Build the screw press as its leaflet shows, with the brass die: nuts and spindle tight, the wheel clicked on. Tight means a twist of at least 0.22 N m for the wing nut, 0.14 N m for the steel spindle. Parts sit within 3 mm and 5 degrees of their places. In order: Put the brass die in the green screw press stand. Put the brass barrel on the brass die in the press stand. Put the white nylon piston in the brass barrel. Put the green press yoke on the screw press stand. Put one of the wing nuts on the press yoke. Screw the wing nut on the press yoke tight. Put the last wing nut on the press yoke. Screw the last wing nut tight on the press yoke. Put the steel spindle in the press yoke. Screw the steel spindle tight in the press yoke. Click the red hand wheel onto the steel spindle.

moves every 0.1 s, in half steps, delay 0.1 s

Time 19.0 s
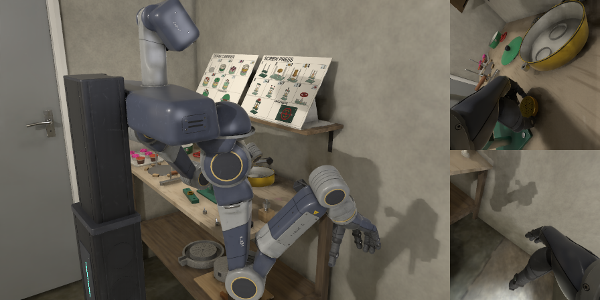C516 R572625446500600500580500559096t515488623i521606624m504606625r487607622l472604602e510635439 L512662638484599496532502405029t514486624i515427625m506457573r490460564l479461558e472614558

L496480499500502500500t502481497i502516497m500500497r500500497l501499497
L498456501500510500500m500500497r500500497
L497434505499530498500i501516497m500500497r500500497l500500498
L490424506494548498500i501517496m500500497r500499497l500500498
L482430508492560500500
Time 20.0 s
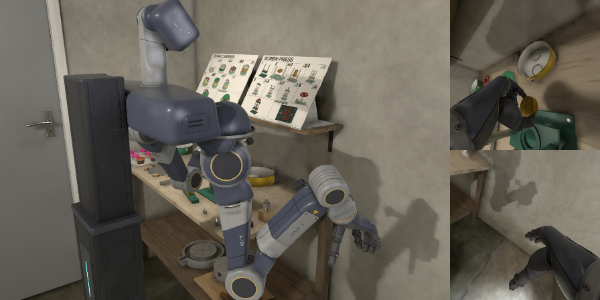C516 R572625446500600500580500559096t515488623i521606624m504606625r487607622l472604602e510635439 L504637641482598500456492411028t515485624i515427625m506457565r490459558l479459552e463618561

L462474486502568499500e461510508
L457482476505566495500m500499499r499499499l500499499
L449494464506560491500
L445506457507552489500
L460520465504534491500
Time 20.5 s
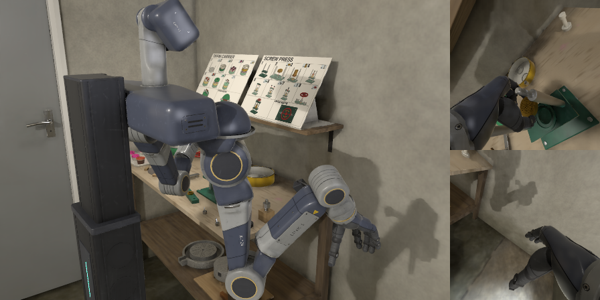C516 R571625446500600500580500559096t515488623i521606624m504606625r487607622l472604602e510635439 L493632636491599513412498452029t515485624i515427625m506455563r490458556l478458551e452622561

L478526480502516494500
L492520492499506498500
hold
Lt500482497r500499500
hold
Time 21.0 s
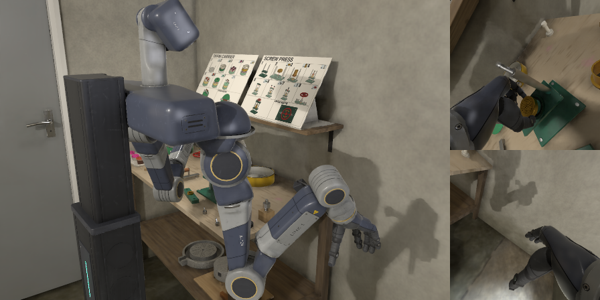C516 R572625446500600500580500559096t515488623i521606624m504606625r487607622l472604602e510635439 L489637633497599515407502463029t515485624i515427625m506455563r490458556l478458551e447626556

hold
L503504497504500501500
L505512495506500502500
L503512495
L501508498
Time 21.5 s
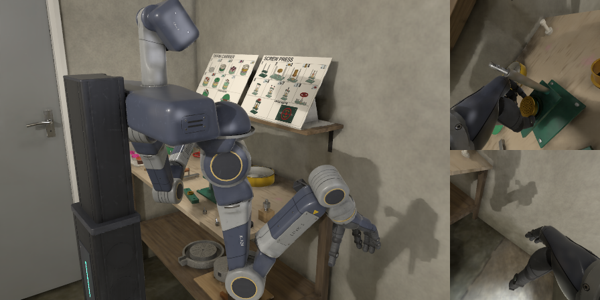C516 R571625446500600500580500559096t515488623i521606624m504606625r487607622l472604602e510635439 L490639632496598517407502463029t514485624i515427625m506455563r490457556l478458551e447627554

L500508500
L498508499
L499504498
hold
L499500498
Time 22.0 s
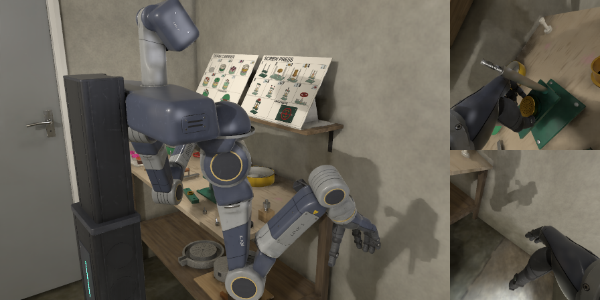C516 R571625446500600500580500559096t515488623i521606624m504606625r487607622l472604602e510635439 L490641632496598518407503463029t514485624i515427625m506455563r490457556l478458551e447628553

hold
Lt501487498i502513497
Lt501496500i501505500
L498498499t500501500i500499500
L498494499t500502500i499498500
L499488498t500503500i500497500
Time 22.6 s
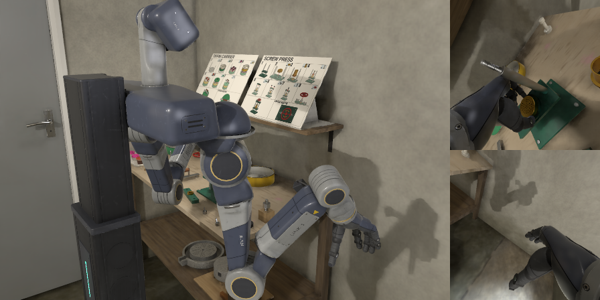C516 R571625446500600500580500559096t515488623i521606624m504606625r487607622l472604602e510635439 L490641632496598517407502463031t513486624i515425626m506455563r490457556l478458551e447628553

L499472498t500504500i500496500
L501456498t501507500i500490500m500501505r500502503l500502503
L501436496501504498500t501505500i500491500m500502507r500501503l501503505
L504422491501510498500t501503500m500501508r500502507l500501503
L508412484501516498500m500500506r500500504l501501505
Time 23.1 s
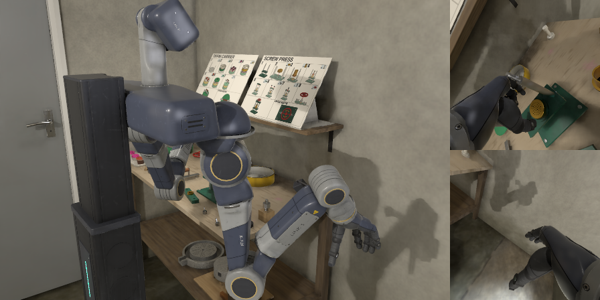C516 R571625446500600500580500559096t515488623i521606624m504606625r487607622l472604602e510635439 L490629632497598518406503465042t514492624i515415625m506457568r490458559l478460554e448625557

L514412471499522498500t501500500m500500504r500500504
L518428447497532497500m500500503r500500502l501501504
L521450427497538497500r500500502
L522488417497540497500
L522524415497540497500r500501501
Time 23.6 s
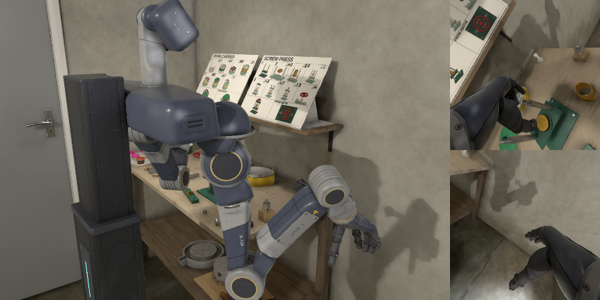C516 R571625446500600500580500559096t515488623i521606624m504606625r487607622l472604602e510635439 L495611618504598517400505492042t515493624i515414625m506456574r490459565l479461559e452619565

L521552419496540501500r500501501
L519568428495538503500
L515576436497538503500
L511578441498536506500
L507574448498532506500
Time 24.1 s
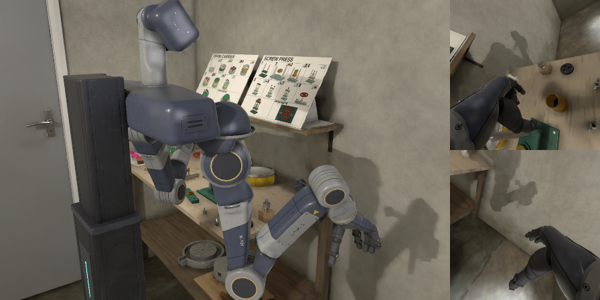C516 R571625446500600500580500559096t515488623i521606624m504606625r487607622l472604602e510635439 L500628598507599512404504529042t515493624i515414625m506456574r490460566l479461559e449627554

L504568460498526506500
L502554476501516504500
L501538488501508502500
L500520494
hold
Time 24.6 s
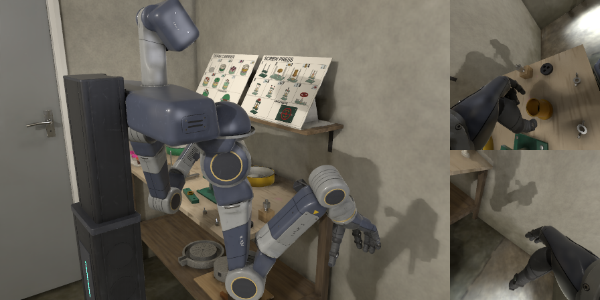C516 R572625446500600500580500559096t515488623i521606624m504606625r487607622l472604602e510635439 L502643591505599511411499545042t515493624i515414625m506456574r490460566l479461559e445631545

hold
hold
Le495498505
Le480498511
Le471498517
Le468496519
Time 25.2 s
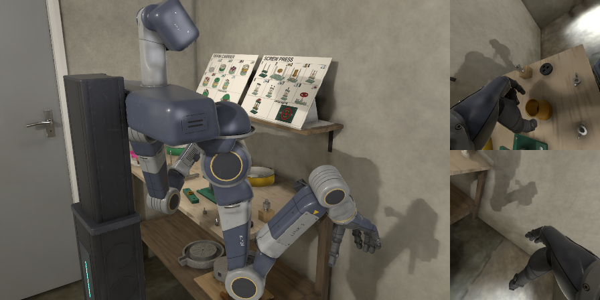C516 R572625446500600500580500559096t515488623i521606624m504606625r487607622l472604602e510635439 L502643591505599511410500545042t515493624i515414625m506456574r490460566l479461559e443631545

Le468494521
Le468492521
Le468492521
Le465490522
L500498500e462488525
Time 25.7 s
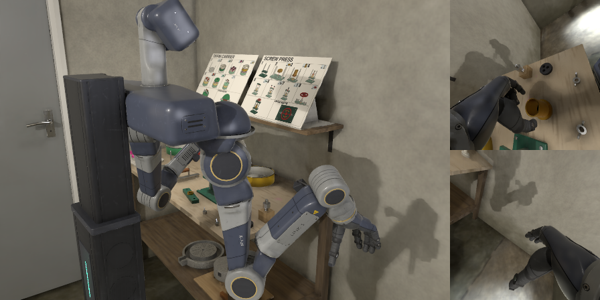C516 R572625446500600500580500559096t515488623i521606624m504606625r487607622l472604602e510635439 L502643591505599511410499545042t515493624i515414625m506456574r490460566l479461559e434630551

Le462484525
Le462482525
Le460480527
Le457476530
Le457470532
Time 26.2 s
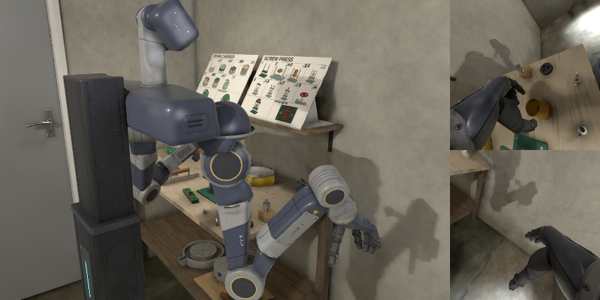C516 R571625446500600500580500559096t515488623i521606624m504606625r487607622l472604602e510635439 L502643591505599511410499545042t515493624i515414625m506456574r490460566l479461559e424625558

Le458466535
Le463468530
hold
hold
L499500498
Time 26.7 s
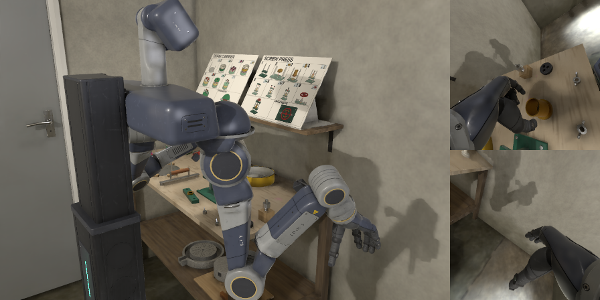C516 R571625446500600500580500559096t515488623i521606624m504606625r487607622l472604602e510635439 L502643591505599511410499544042t515493624i515414625m506456574r490460566l479461559e414618565

hold
hold
L498510499t500494500i500505500
L500524500
L500530500
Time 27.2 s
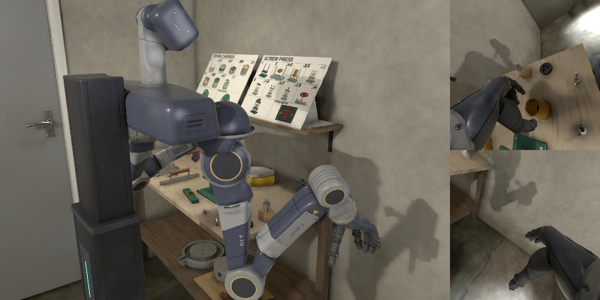C516 R571625446500600500580500559096t515488623i521606624m504606625r487607622l472604602e510635439 L501644591505599511410500545041t515492624i515415625m506456574r490460566l479461559e414618564

L498530499t500496500i500505500
L498522499t500496500i500505500
L498510499i500505500
L499504498t500496500i500505500
Li500505500
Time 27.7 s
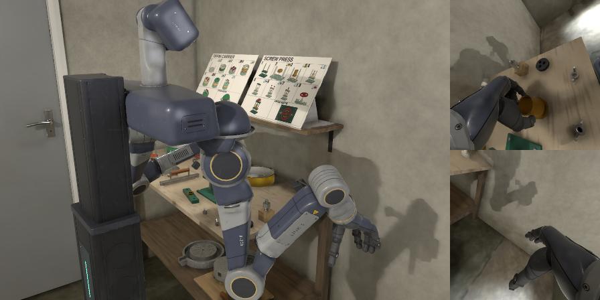C516 R571625446500600500580500559096t515488623i521606624m504606625r487607622l472604602e510635439 L501651591505599511410500545029t515484624i515423626m506456574r490460566l479461559e415620562

Lt500496500i500506500
hold
Lt501489499i502511498m500500497r500500498l500499498
Lt501482497i502518496r500500497l501500497
Lt501482496i502518495m500500497l501500497
Lt501480496i502520495m500500497r500500497l501499497
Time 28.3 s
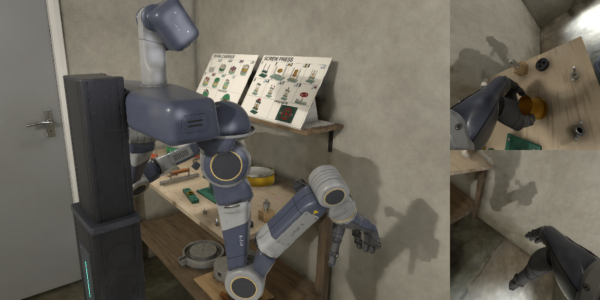C516 R571625446500600500580500559096t515488623i521606624m504606625r487607622l472604602e510635439 L502651591505599511410500545025t515482624i515427626m506456572r490460564l479461558e415621561

L498494499m500500497r500500497l501500498
L496476501m500500497l500500498e495490513
L491454504499496498500m500500497r500500497l500500498e491484518
L475436516499490496500
L459426529499484496500m500500497r500499497l500499498
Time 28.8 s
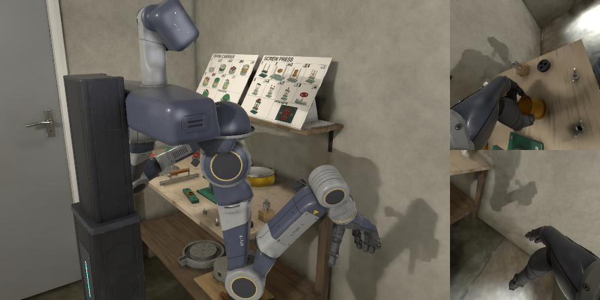C516 R572625446500600500580500559096t515488623i521606624m504606625r487607622l472604602e510635439 L501646591505599511410500544025t515482624i515427625m507456567r490460560l479460554e414619563

L448426540497478495500
L442430549497474495500
L443434560499472496500m500499498r500499499l500499499
L448436565499472496500e474470520
L455440571499470498500e478464527
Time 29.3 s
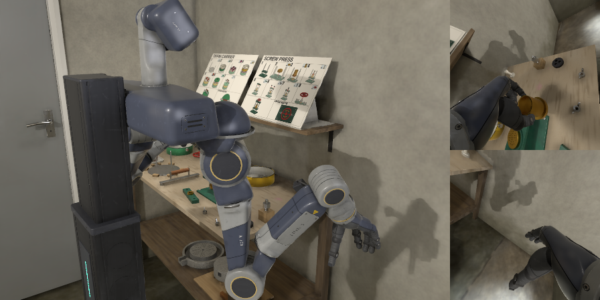C516 R571625446500600500580500559096t515488623i521606624m504606625r487607622l472604602e510635439 L487627604508599511403505523025t515482624i515427625m507456564r490459557l478459552e407614565

L466444576501468498500t502480496r499499499e488462532
L487456581501468502500e502460540
L512474582500466506500e517460546
L537506565500472508500e531474539
L549532544502482509500e537490526
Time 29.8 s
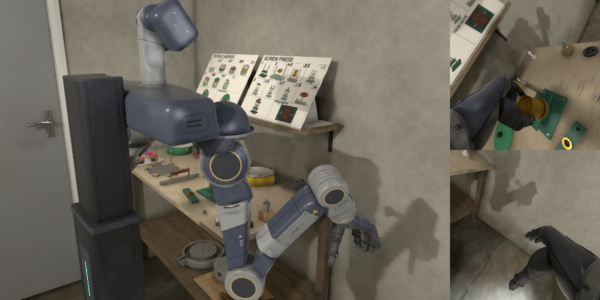C516 R571624446500600500580500559096t515488623i521606624m504606625r487607622l472604602e510635439 L481615626504599511400505493025t515482624i515428625m507455563r490458556l478459551e406604575

L538540520502490507500e527502509
L519534505501496502500e513510497
L505520497e505510495
L501506496e501504498
hold
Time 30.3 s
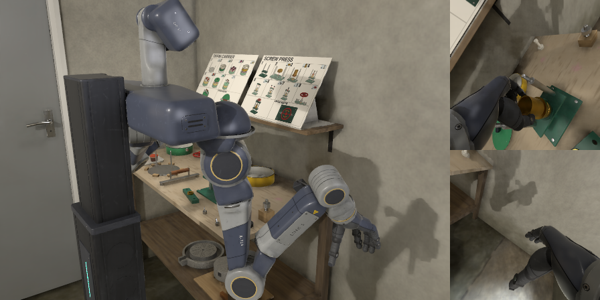C516 R571625446500600500580500559096t515488623i521606624m504606625r487607622l472604602e510635439 L489624632498599511401500484025t515482624i515428625m507455563r490458556l478459551e412604578

hold
hold
hold
hold
L499498496
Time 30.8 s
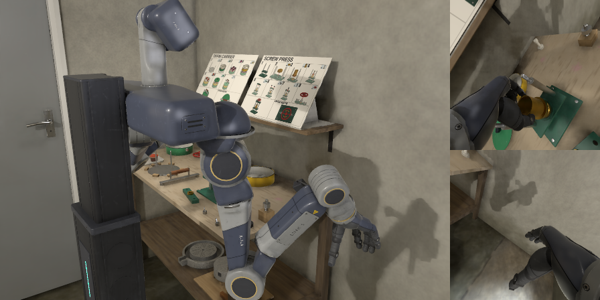C516 R571625446500600500580500559096t515488623i521606624m504606625r487607622l472604602e510635439 L489624632498599512401500484025t515482624i515428625m507455563r490458556l478459551e411604578

hold
hold
hold
L499502496499500502500
L499510496
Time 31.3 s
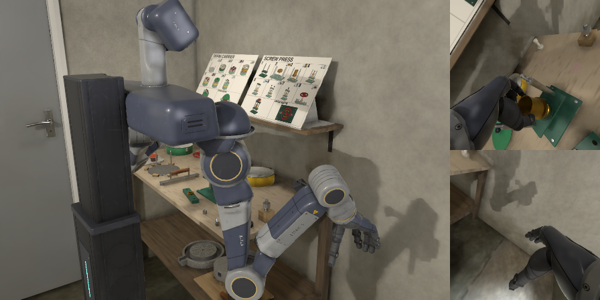C516 R571625446500600500580500559096t515488623i521606624m504606625r487607622l472604602e510635439 L489624632498599512401500484025t515482624i515428625m507455563r490458556l478459551e411604578

L501510496501500502500
L501508498t501480496r500499499
L501508498
L499508498
L499508498
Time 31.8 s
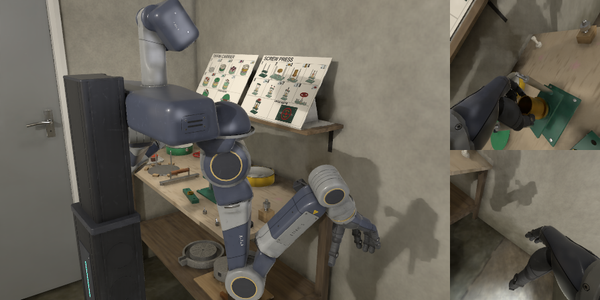C516 R571625446500600500580500559096t515488623i521606624m504606625r487607622l472604602e510635439 L489628632497599512401499484025t515482624i515428625m507455563r490457556l478459551e412605577

L499506498
L499502498
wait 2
Lt500490498i501510498
Lt501500500i500501500
L499494498t500502500i500499500
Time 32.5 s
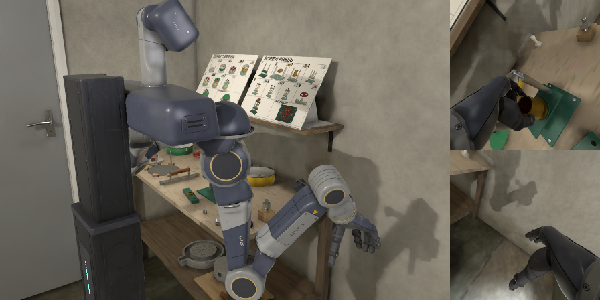C516 R571625446500600500580500559096t515488623i521606624m504606625r487607622l472604602e510635439 L489630632497599512401499484026t515482624i514427625m507455563r490457556l478459551e412606576

L501486498t500503500i500497500
L505470497t500503500i500497500
L515456500t500507500i500492500m500501503r500501502l500501502
L546460506501498498500t500506500m500500506r501503503l500501504
L579472508502498499500t500503500m500500506r500502506l500501503
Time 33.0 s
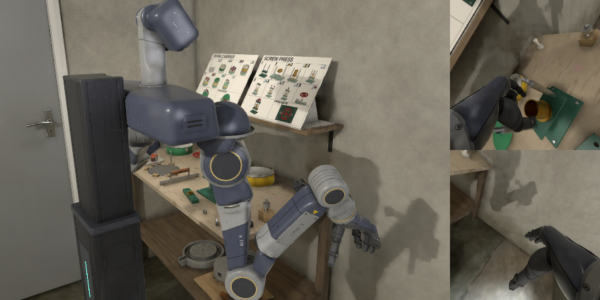C516 R571624446500600500580500559096t515488623i521606624m504606625r487607622l472604602e510635439 L492623633497599512401499484035t515488624i514420626m507456564r490458557l478459552e413603579

L598486505504498499500m500500506r500501504l501501505e559472534
L606496497505496497500m500501505l501501504e561478526
L605504484503496495500m500501504r500500502l501501504e564490515
L602510475505496495500i501499500r500500502e564496506
L599516468505494495500r500500502e562500501
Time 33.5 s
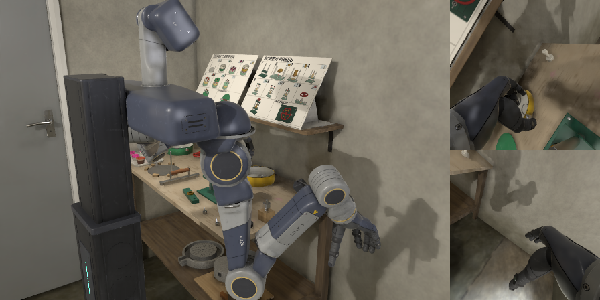C516 R572625446500600500580500559096t515488623i521606624m504606625r487607622l472604602e510635439 L520621632499599515402502481038t515490624i514417625m507457573r490460563l479461559e429597587

L600518464505494495500m500500501r500500502e563502498
L600520464506494493500r500500502e565500496
L598520463504494493500r500500502
L596520463504494493500
L598522465506494493500
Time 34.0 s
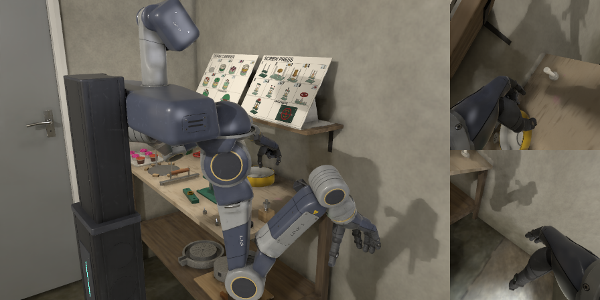C516 R572625446500600500580500559096t515488623i521606624m504606625r487607622l472604602e510635439 L548627623502598518403507475038t515490624i515416625m507457574r490460566l479461559e447596586

L598524465506492493500
L596524465505492495500
L589528469505494495500
L577532474505496495500
L550534482503496497500
